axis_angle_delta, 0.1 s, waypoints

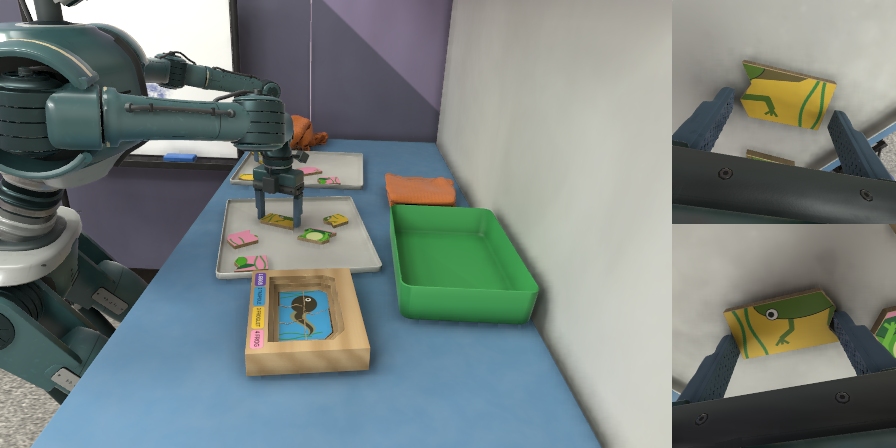R 404 137 21, 0 0 -100, 81 -58 -1, 86. L 426 621 27, 0 0 -100, -95 -30 0, 86. Base. Camera 304 -939 498, 20 89 -42, 98 -20 3

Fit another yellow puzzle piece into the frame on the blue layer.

right position: 0.0 0.0 0.0; rotation: -0.47 -0.48 -0.74 0.7; gripper: 7.8
left position: 0.0 0.0 -0.7; rotation: -0.87 0.49 0.03 0.4
